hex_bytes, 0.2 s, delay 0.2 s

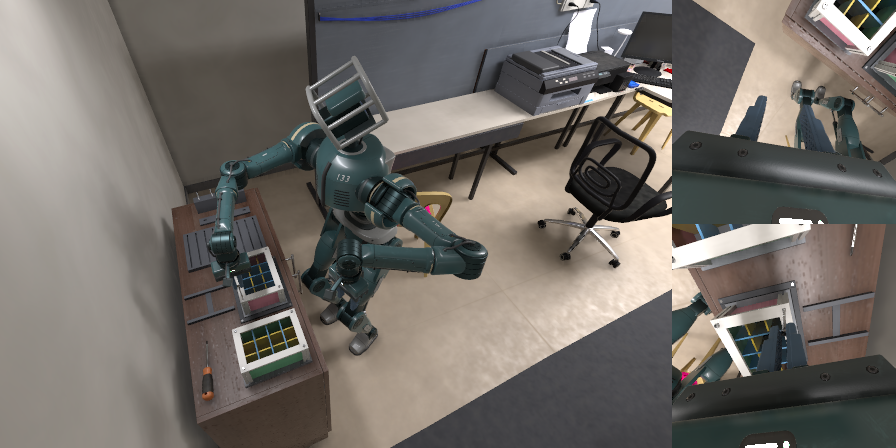R -328 985 670, 0 100 0, -93 0 -38, 8. L 28 897 558, 0 100 0, -67 0 75, 44. Base. Camera 1975, 0 72 69, 100 1 0

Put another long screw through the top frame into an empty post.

80180090F800800800FFC8008008008008008009A2800800800
